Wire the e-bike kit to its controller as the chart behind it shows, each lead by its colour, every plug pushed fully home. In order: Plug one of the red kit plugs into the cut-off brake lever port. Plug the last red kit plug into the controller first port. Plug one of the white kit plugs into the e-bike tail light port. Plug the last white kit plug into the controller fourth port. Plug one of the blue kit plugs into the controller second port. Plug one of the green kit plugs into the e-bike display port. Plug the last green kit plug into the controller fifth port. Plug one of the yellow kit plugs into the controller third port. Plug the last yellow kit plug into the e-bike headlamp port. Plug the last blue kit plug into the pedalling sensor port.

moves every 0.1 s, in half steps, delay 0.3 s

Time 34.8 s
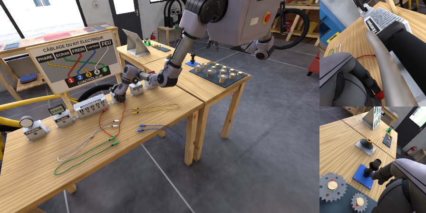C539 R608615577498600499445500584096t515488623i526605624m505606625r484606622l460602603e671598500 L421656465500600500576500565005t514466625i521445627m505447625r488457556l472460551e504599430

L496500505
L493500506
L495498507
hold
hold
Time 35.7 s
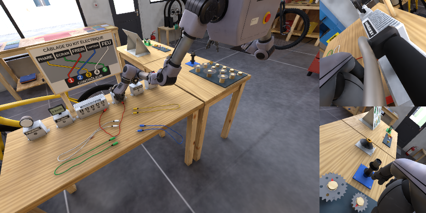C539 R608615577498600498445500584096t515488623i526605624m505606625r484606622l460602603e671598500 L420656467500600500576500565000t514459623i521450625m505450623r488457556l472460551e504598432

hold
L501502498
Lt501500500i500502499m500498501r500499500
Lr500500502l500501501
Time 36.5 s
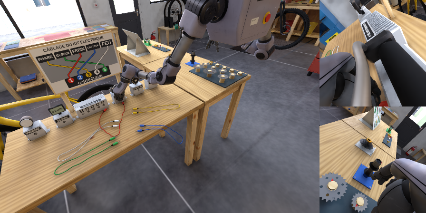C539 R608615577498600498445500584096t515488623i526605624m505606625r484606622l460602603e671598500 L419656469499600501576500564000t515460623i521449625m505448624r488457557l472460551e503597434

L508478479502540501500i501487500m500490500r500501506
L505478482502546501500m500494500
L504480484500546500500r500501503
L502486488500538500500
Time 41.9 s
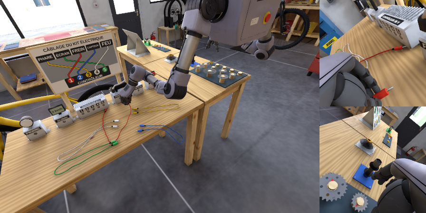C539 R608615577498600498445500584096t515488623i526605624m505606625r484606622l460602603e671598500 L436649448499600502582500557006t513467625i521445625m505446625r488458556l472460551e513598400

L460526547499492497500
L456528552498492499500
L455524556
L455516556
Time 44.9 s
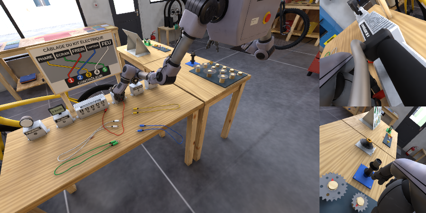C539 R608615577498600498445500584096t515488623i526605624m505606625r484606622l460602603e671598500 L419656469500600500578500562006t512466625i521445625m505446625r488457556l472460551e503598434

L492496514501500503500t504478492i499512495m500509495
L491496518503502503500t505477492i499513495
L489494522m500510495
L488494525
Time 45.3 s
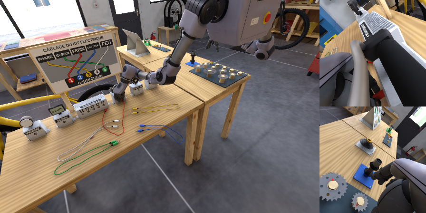C539 R608615576498600498445500584096t515488623i526605624m505606625r484606622l460602603e671598500 L418656469500600500578500562006t512466625i521445625m505446625r488457556l472460551e503597434

L487494529506500502500
Lt506476491i499511495m500509495
L489494522
hold
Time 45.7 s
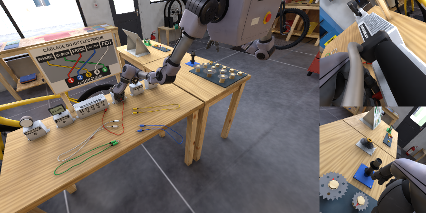C539 R608615576498600498445501584096t515488623i526605624m505606625r484606622l460602603e671598500 L418656470500600500578500562005t511466624i521445625m505446625r488457556l472460551e502597436

hold
L495496513502502501500
L498498506500500500500
L500500500
L504502495498500499500
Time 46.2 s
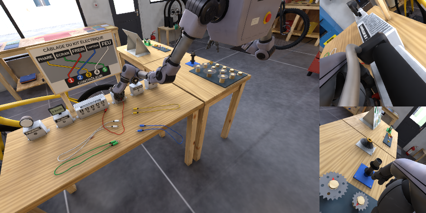C539 R608615576498600498445501584096t515488623i526605624m505606625r484606622l460602603e671598500 L417656470499600501578500562005t511465624i521445625m505445625r488457556l472460551e502597437

L504504495
Lt504480493i499510496m500508497
Lt504478492i499511496m500508496
Lt504477491i499512496m500509496
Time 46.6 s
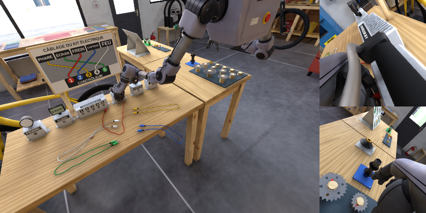C539 R608615577498600498446500584096t515488623i526605624m505606625r484606622l460602603e671598500 L418656470500600500578500562005t512465624i521445625m505446624r488457556l472460551e502597436

L501500498
hold
hold
hold
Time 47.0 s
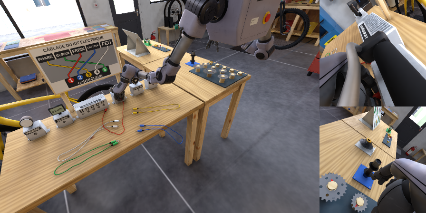C539 R608615577498600498446500584096t515488623i526605624m505606625r484606622l460602603e671598500 L418656470500600500578500562005t512465624i521445626m505446625r488457556l472460551e503597436

L501500498
hold
Lt503477492i499512495
hold
Lt503479492
Lt501490497i500506498m500504498
Lt500501500i500499500m500499500
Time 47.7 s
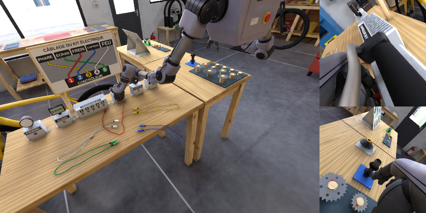C539 R608615577498600498445500584096t515488623i526605624m505606625r484606622l460602603e671598500 L418656470500600500578500562004t512464624i521445626m505446625r488457556l472460551e502597436

Lt500502500
Li500499500m500498500
Lt500501500i500499500m500498500
Lt500501500i500498500m500497500
Lt501505500i501494500m500494501r500500501l500500501
Lt502508500i501491500m500491501r500502505l500501504
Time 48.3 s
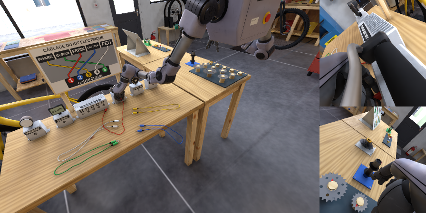C539 R608615577498600498445500584096t515488623i526605624m505606625r484606622l460602603e671598500 L418656470500600499578500562008t512467624i521443626m505445625r488457556l472460551e502597436

Lt503507500i501493500r500503506l501502505
Lt502502500r500502507l501502506
Lt501498500r500501505
Ll500500503
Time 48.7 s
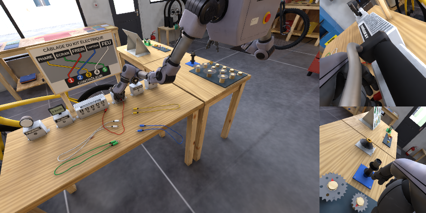C539 R608615577498600498445500584096t515488623i526605624m505606625r484606622l460602603e671598500 L418656470500600499578500562021t513472624i522436626m505437625r488459559l472461553e502597436

Lr500500502l500500502
hold
L504492495500504500500
L510478485502512501500
L518470475502524501500
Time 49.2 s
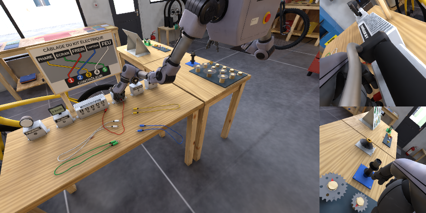C539 R608615577498600498445500584096t515488623i526605624m505606625r484606622l460602603e671598500 L418656470500600499578500562022t515472624i522434626m505435626r489460565l473462559e502597436

L525470469502538501500
L526472471503546499500
L525476473501548498500
L522480476500548500500
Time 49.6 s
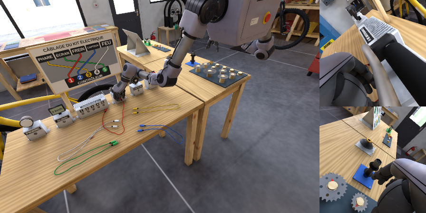C539 R608615577498600498445500584096t515488623i526605624m505606625r484606622l460602603e671598500 L420652467499600500584500554022t515472624i522434626m505435626r489460566l473462559e504599427

L521484478502548501500
L521486480503544499500
L515488484503534499500
L508494490501522498500
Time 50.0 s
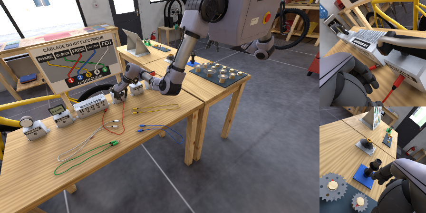C539 R608615577498600498445500584096t515488623i526605624m505606625r484606622l460602603e671598500 L426647461500600501598500521022t515472624i522434626m505435626r489460566l473462559e507598406

L503498497501510498500
hold
hold
hold
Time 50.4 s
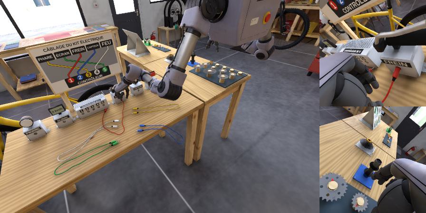C539 R608615577498600498445500584096t515488623i526605624m505606625r484606622l460602603e671598500 L429644458500600502600500495022t515472624i522434626m505435626r489460566l473462559e506591391

B501504501
B505516502
B509530503
B513543505
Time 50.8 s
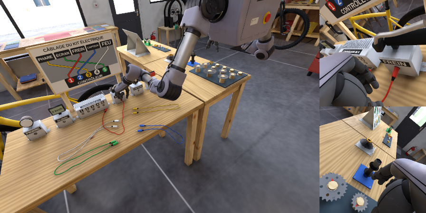C539 R608615577498600498445500584096t515488623i526605624m505606625r484606622l460602603e671598500 L429644458501600502600499494022t515472624i522434626m505435626r489460566l473462559e505591391

B515551506
B516554506
B515551506
B512543505
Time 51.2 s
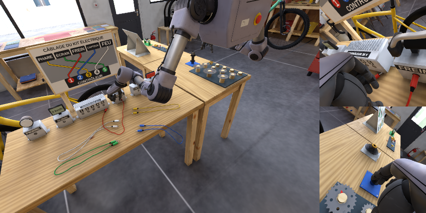C539 R592615573498600498444500583096t515488623i526605624m505606625r484606622l460602603e659598497 L415644452501600502600499495022t515472624i522434626m505435626r489460566l473462559e494591386

B509532504
B505517502
hold
hold
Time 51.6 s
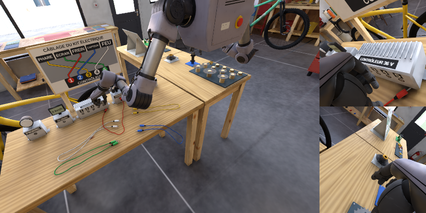C539 R568615566498600498443500582096t515488623i526605624m505606625r484606622l460602603e635598492 L393644442501600502600500497022t515472624i522434626m505435626r489460566l473462559e473591378

hold
hold
hold
hold
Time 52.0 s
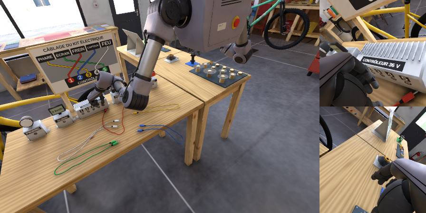C539 R566615565498600498443500582096t515488623i526605624m505606625r484606622l460602603e631598490 L391644441501600502600499497022t515472624i522434626m505435626r489460566l473462559e469591376

L501522509
L502546516
L505556521500498500500
L504554519
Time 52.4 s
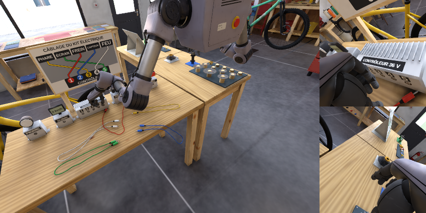C539 R566615565498600498443500582096t515488623i526605624m505606625r484606622l460602603e631598490 L391645441500600502600500497022t515472624i522434626m505435626r489460566l473462559e469591376

L502556511
L501556503501500503500
L501542498
L501524498
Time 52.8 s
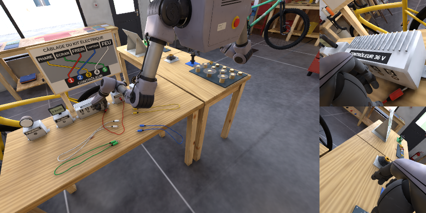C539 R566615565498600498443500582096t515488623i526605624m505606625r484606622l460602603e631598490 L391657445501600502600499498022t515472624i522434626m505435626r489460566l473462559e474597385

L500510500500500500500
hold
hold
Lt500496500i500505500m500504500
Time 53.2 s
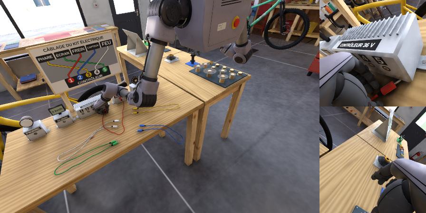C539 R566615565498600498443500582096t515488623i526605624m505606625r484606622l460602603e631598490 L392665445500600502600500498022t515472624i522434626m505435625r489460566l473462559e477599390

Lt500495500i499507500m500505500
Lm500505500
Lt500495500i499508499m500506500
Lt500495500i499507499m500505500
Li499507500m500506500
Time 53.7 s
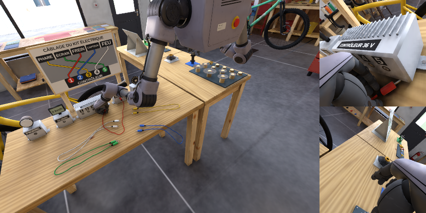C539 R566615565498600498443500582096t515488623i526605624m505606625r484606622l460602603e631598490 L392665445500600502600500498015t515468624i522439626m505439626r489460566l473462559e477600390

Lt500494500i500505500m500506500
Lt500494500i500505500m500506500
Lt500493499i500501499m500506499
L500504500t501495499i500502499m500504499
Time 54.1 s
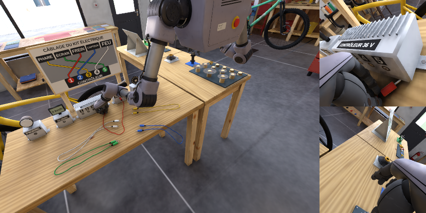C539 R566615565498600498443500582096t515488623i526605624m505606625r484606622l460602603e631598490 L392665445500600502600500498004t515465625i521446626m505445626r489460566l473462559e477600390

Lt501490497i500506498m500503498
Lt502486496i499508498m500505497r500500497l500500498
Lt502483494i499510497m500506496
Lm500506497r500500497l500500497
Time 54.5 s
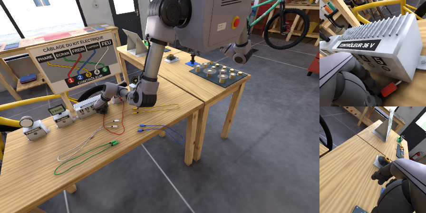C539 R566615565498600498443500582096t515488623i526605624m505606625r484606622l460602603e631598490 L392664445500600502600500498001t514464626i521447626m505449626r489460566l473462559e477600390

Lr500500497
Ll500500498
Lr500500497l500500498
hold
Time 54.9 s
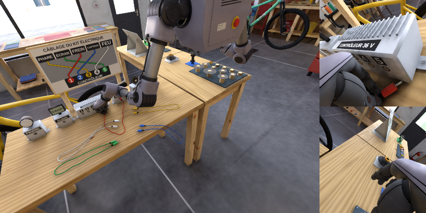C539 R566615565498600498443500582096t515488623i526605624m505606625r484606622l460602603e631598490 L392664445500600502600500498000t514463625i521448626m505450625r489460563l473462557e477600390

Lr500499497l500499498
hold
Lr500499498l500499498
hold
L498502489r500499498l500499498
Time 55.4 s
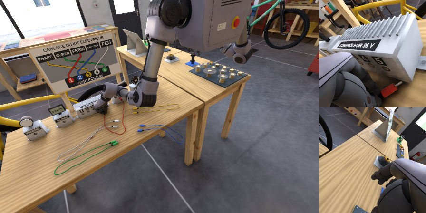C539 R566615565498600498443500582096t515488623i526605624m505606625r484606622l460602603e631598490 L392664445500600502600500498000t514463625i521449626m505451625r488459558l473462554e477600390

L496500471
L493500457r500499499
L492500454t502485496i499507498m500504498r500499500l500499499
L494500466t501488497i500506498m500503499
L498500484t501490497i500505498m500502499r500500501l500500501
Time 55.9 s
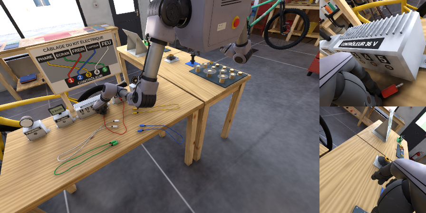C539 R566615565498600498443500582096t515488623i526605624m505606625r484606622l460602603e631598490 L391664442500600502600500498000t514463625i521449626m505450625r488458556l472461552e476599387

Lt501489497r500501502l500501502
Lm500503498r500501503
Ll500501502
Lt501490497i500503499m500501499
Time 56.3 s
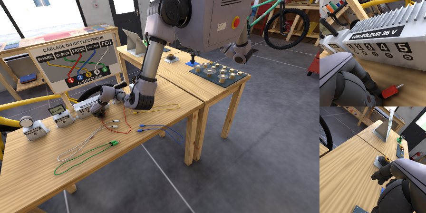C539 R566615565498600498443500582096t515488623i526605624m505606625r484606622l460602603e631598491 L390664435500600502600500498000t514463626i521449626m505450626r488457556l472460551e475596381

Lt501497498i501493502m500494500r500501503l500501503
Lt501505499i501488501m500487500r500501505l500501505
Lt501508499i501485500m500486500r500501506
Li501487499r500501505l500501504
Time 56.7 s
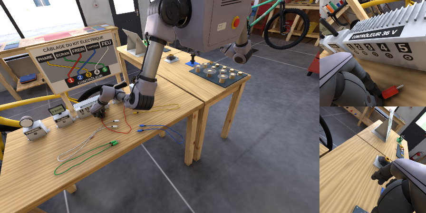C539 R566615565498600498443500582096t515488623i526605624m505606625r484606622l460602603e631598490 L390664435500600502600500498000t514464626i521450625m505450625r488458559l473461554e475596381

Li501493499
Ll500500501
hold
hold
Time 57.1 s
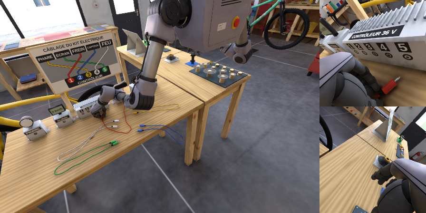C539 R566615565498600498443500582096t515488623i526605624m505606625r484606622l460602603e631598490 L390664435500600502600500498019t515470625i522437626m505436625r489460565l473462559e475596381

hold
L499500502
L500498504
L499492508
L499486513
L500486511
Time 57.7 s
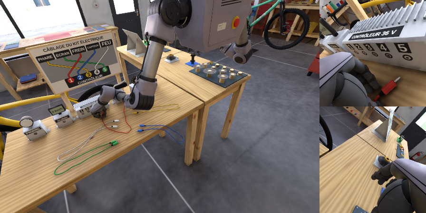C539 R566615565498600498443500582096t515488623i526605624m505606625r484606622l460602603e631598490 L390664435500600502600500498022t515472624i522434625m505435625r489460566l473462560e475596381

hold
hold
L500500500
hold
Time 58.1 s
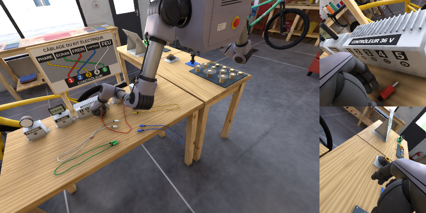C539 R566615565498600498443500582096t515488623i526605624m505606625r484606622l460602603e631598490 L390662438500600502600500498022t515472624i522434625m505435625r489460566l473462560e474596382

L500502504500494500500
L500506511500484500500
L501506515500480500500
L501504513500482500500
L502508507500486500500
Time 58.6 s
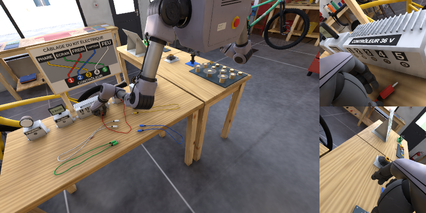C539 R566615565498600498443500582096t515488623i526605624m505606625r484606622l460602603e631598490 L390662438500600502600500502022t515472624i522434625m505435625r489460566l473462560e474596383

L502516501
L501514498
hold
hold
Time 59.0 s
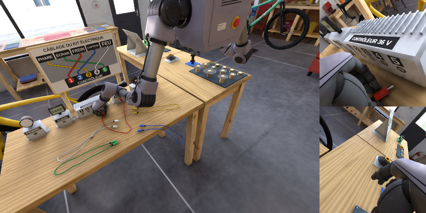C539 R566615565498600498443500582096t515488623i526605624m505606625r484606622l460602603e631598490 L390664440500600502599500514022t515472624i522434625m505435625r489460566l473462560e476599389

Lt500499500m500499500
hold
Lt500495500i500504500m500503500
Lt500494500i500505500m500504500
L501504498498500499500i499505500m500505500
Lt500493499i499506500m500505500
Lt500492499i499506500m500505500
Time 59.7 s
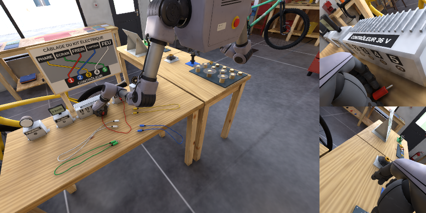C539 R566615565498600498443500582096t515488623i526605624m505606625r484606622l460602603e631598490 L390665440500600502599499514023t515473625i522435625m505435625r489460566l473462560e476599390

L501506496i499506499m500505500
L503508497t501495500i499506500m500505500
L503508497t501500500i500501500m500505500
Lt501496499i500503499m500501499
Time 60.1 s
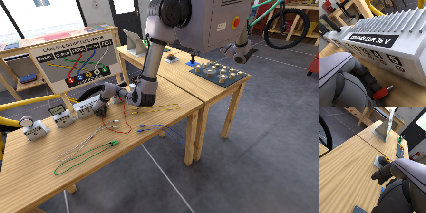C539 R566615565498600498443500582096t515488623i526605624m505606625r484606622l460602603e631598490 L390665440501600502599499514011t514468625i521442626m505441625r489460566l473462560e476599390

Lt501491497i500504498m500502498r500500498l500500498
L505508498t501486496i500506498m500503498r500500497
L505504498m500504498l500500497
Li499507497m500505498r500500497
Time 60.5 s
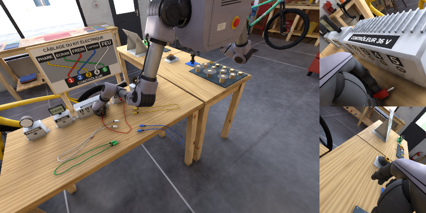C539 R566615565498600498443500582096t515488623i526605624m505606625r484606622l460602603e631598490 L390665440500600502599500514008t515467625i521443626m505445626r489460566l473462560e476599390

Lt502487496i499508497r500500497l500500498
Lm500506497l500500498
Lr500500497l500500498
hold
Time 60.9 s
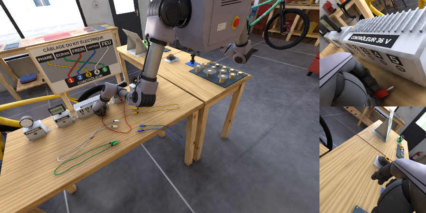C539 R566615565498600498443500582096t515488623i526605624m505606625r484606622l460602603e631598490 L390665440500600502599500514006t514465624i521443626m505444625r489460563l473462557e476599390

Lr500499497l500499498
hold
L500492496500498500500
L497472490500496500500r500499498l500499498
